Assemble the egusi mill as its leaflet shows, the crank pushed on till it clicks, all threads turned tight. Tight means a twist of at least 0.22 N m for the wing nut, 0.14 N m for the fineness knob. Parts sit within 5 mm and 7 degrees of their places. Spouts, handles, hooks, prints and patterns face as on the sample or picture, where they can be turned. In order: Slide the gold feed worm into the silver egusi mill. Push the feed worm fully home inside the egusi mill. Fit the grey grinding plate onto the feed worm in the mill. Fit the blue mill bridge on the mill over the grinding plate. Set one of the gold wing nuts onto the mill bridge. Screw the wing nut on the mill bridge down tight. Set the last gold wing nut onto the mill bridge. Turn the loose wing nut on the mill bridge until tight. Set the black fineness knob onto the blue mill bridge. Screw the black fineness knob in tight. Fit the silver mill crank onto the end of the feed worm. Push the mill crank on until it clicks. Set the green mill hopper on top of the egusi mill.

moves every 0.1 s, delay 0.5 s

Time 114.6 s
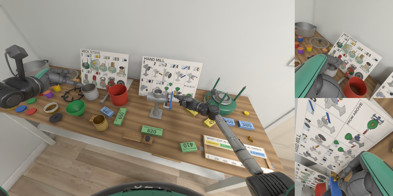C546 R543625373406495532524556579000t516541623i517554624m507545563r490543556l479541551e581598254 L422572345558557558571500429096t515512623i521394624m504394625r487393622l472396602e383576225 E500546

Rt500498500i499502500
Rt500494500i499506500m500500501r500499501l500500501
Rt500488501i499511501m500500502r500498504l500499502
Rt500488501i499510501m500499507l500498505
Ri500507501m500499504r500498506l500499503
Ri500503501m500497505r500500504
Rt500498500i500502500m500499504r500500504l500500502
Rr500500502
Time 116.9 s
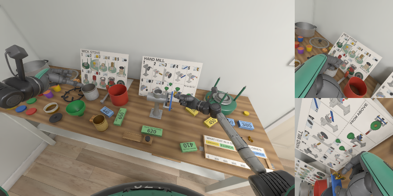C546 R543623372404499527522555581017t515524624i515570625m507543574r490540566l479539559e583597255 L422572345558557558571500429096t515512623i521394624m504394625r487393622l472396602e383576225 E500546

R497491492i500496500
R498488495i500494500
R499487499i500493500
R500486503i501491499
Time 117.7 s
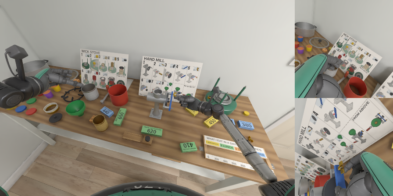C546 R542620366403500526522555581020t515524624i514575626m507543574r490540566l479539559e587597249 L422572344558558558571500429096t515512623i521394624m504394625r487393622l472396602e383576225 E500546

R503503512i500503500
R502506511i500505500
R502510508i500507501
R500512505i499508501
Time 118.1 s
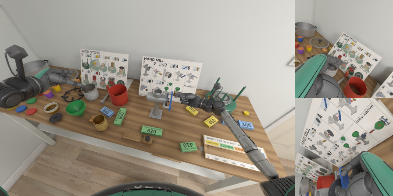C546 R542616368403500525521555581015t515524624i515565625m507543574r490540566l479539559e588595251 L422572345558557558571500429096t515512623i521394624m504394625r487393622l472396602e383576225 E500546

R500513501i499509502
R499512497i499509502
R498511494i499507501
R497509490i498506500
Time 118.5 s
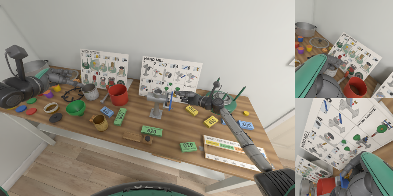C546 R543617373403500525521555581014t515524624i516563624m507543574r490540566l479539559e586595255 L422572345558557558571500429096t515512623i521394624m504394625r487393622l472396602e383576225 E500546

R497506488i498503500
R497501488
R497497489i499497500
R498493490i500495500
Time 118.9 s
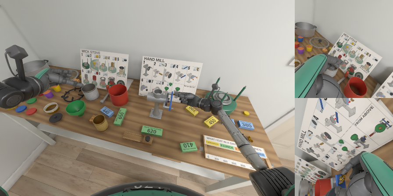C546 R543621373403500525521554581018t515524624i516570626m507543574r490540566l479539559e584596256 L422572345558557558571500429096t515512623i521394624m504394625r487393622l472396602e383576225 E500546

R498491492i500493499
R499488496i501492499
R499487499i501491499
R501487503i502490499
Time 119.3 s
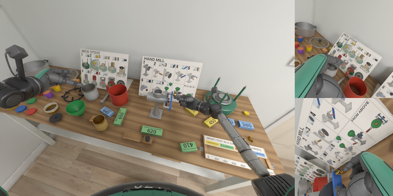C546 R542622369403500526521555581021t515524624i514577626m507543574r490540566l479539559e584597253 L422572344558557558571500429096t515512623i521394624m504394625r487393622l472396602e383576225 E500546

R502487507i502491499
R503488511i502492499
R502493512
R502498513
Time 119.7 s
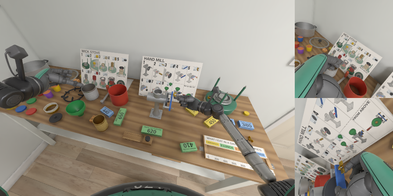C546 R541620366403501525521555581020t515524624i514575626m507543574r490540566l479539559e587597249 L422572344558558558571500429096t515512623i521394624m504394625r487393622l472396602e383576225 E500546

R502503512i500503500
R502506511i500505501
R501509508i499507501
R500511505i499509502
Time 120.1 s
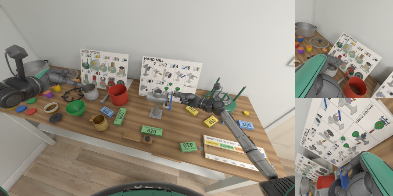C546 R542616368403500525521555581015t515524624i515565625m507543574r490540566l479539559e588596251 L422572345558557558571500429096t515512623i521394624m504394625r487393622l472396602e383576225 E500546

R499513501i499509502
R498513498i499509502
R498511494i499507501
R498509491i498506500
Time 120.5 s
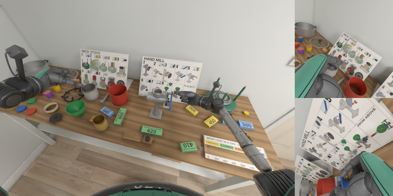C546 R543617373403500525521555581014t515524624i516562624m507543574r490540566l479539559e586595255 L422572345558557558571500429096t515512623i521394624m504394625r487393622l472396602e383576225 E500546

R497506488
R497501487
R497498488i499498500
R498493490i500496500e509499490
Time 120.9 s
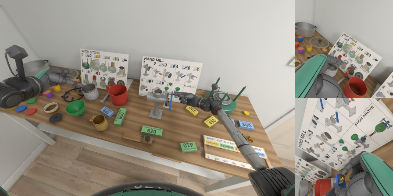C546 R543621373403500525521554581017t515524624i516570626m507543574r490540566l479539559e584596257 L422572345558557558571500429096t515512623i521394624m504394625r487393622l472396602e383576225 E500546

R498491493i500493499e509498493
R499488496i501492499e508497495
R499489498i501490499e505498498
Ri502490499e503498499
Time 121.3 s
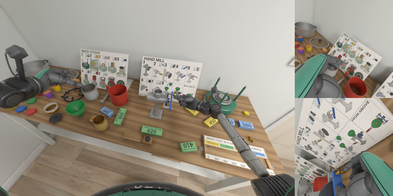C546 R542622369403500526521555581021t515524624i514577626m507543574r490540566l479539559e584597253 L422572344558557558571500429096t515512623i521394624m504394625r487393622l472396602e383576225 E500546

R500495500i502490499
Ri502492499
Ri501494499
Ri501496499
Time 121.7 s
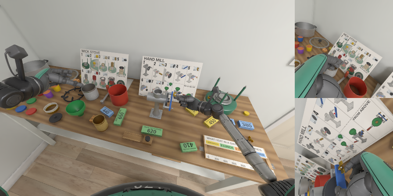C546 R541619366403500525521555581021t515524624i514576626m507543574r490540566l479539559e587597249 L422572344558558558571500429096t515512623i521394624m504394625r487393622l472396602e383576225 E500546

R500498501
R501495503i501499500
R501492506
R502492509i500501500
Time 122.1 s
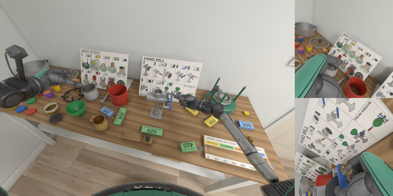C546 R541618366403500525521555581017t515524624i515568625m507543574r490540566l479539559e588596249 L422572345558557558571500429096t515512623i521394624m504394625r487393622l472396602e383576225 E500546

R502494511i500502501
R502498512i500504501
R502503511i500505501
R502506510i500506501
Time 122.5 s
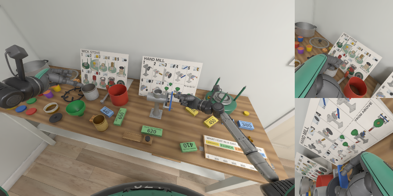C546 R541617367403500525521555581015t515524624i515566625m507543574r490540566l479539559e588596250 L422572345558557558571500429096t515512623i521394624m504394625r487393622l472396602e383576225 E500546

R501510508
R500512505i499507501
R500513502i499507501
R499512498i499507501
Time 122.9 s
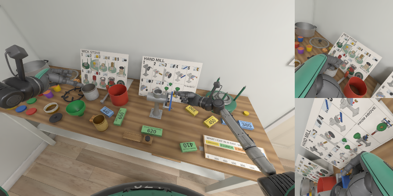C546 R542615371403500525521555581015t515524624i516565625m507543574r490540566l479539559e587595254 L422572345558557558571500429096t515512623i521394624m504394625r487393622l472396602e383576225 E500546

R498511495
R497509491i499504500
R497506489
R497502487i499500499
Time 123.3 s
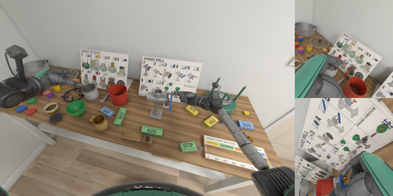C546 R543619374403500525521554581017t515524624i516568625m507543574r490540566l479539559e585595257 L422572345558557558571500429096t515512623i521394624m504394625r487393622l472396602e383576225 E500546

R497498488i499497499
R498494489
R498491492i499494500
R499488495i500493500
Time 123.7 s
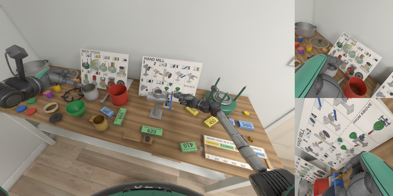C546 R542622372403500526521554581020t515524624i515574626m507543574r490540566l479539559e584596255 L422572344558557558571500429096t515512623i521394624m504394625r487393622l472396602e383576225 E500546

R499487498i501491499
R500487502i501490499
R501487506i502490499
R502488510i502491499
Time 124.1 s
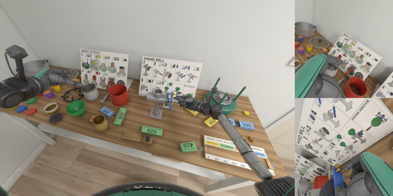C546 R541622367403500526522555581021t515524624i514576625m507543574r490540566l479539559e585597251 L422572344558558558571500429096t515512623i521394624m504394625r487393622l472396602e383576225 E500546

R503492512
R502498513
R502502513i500503500
R502505511i500505501
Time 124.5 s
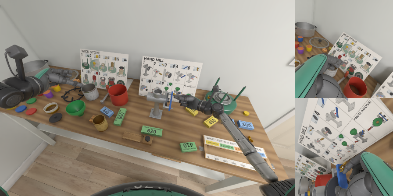C546 R541618367403501525521555580018t515524624i514571625m507543574r490540566l479539559e587596250 L422572345558558558571500429096t515512623i521394624m504394625r487393622l472396602e383576225 E500546

R501508509i499507501
R501511505i499509502
R500513502i499510502
R499513498i499510502
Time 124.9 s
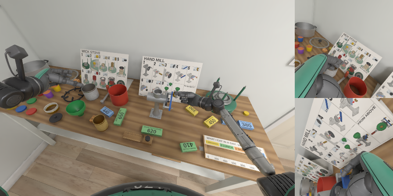C546 R542616371403500525521555581014t515524624i516562624m507543574r490540566l479539559e587595253 L422572345558557558571500429096t515512623i521394624m504394625r487393622l472396602e383576225 E500546

R498512495
R498510491i498506500
R497507489
R497503487i499501500
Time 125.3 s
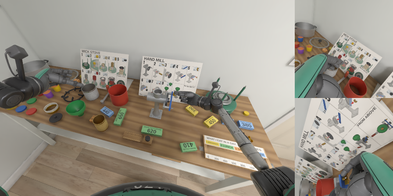C546 R543618374403500525521554581015t515524624i516565625m507543574r490540566l479539559e585595257 L422572345558557558571500429096t515512623i521394624m504394625r487393622l472396602e383576225 E500546

R497498488i499498500
R497495490i500496500
R498493492i500493499
R498492494i501491499
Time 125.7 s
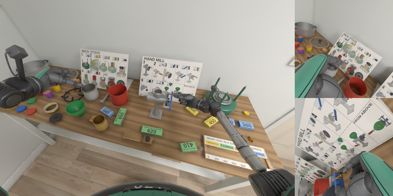C546 R542622372403500525521554581020t515524624i515574626m507543574r490540566l479539559e583596255 L422572344558558558571500429096t515512623i521394624m504394625r487393622l472396602e383576225 E500546

R499493497i501489499
R499500499i502488499
R500504500i502487498
R500504500i502487498
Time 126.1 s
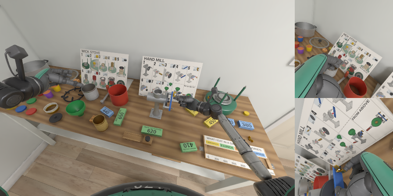C546 R541622368403500526522555581022t515524624i514578626m507543574r490540566l479539559e585597251 L422572344558558558571500429096t515512623i521394624m504394625r487393622l472396602e383576225 E500546

R500499500i501489498
R500494499i501490498
R500490499
R500488499e507496499
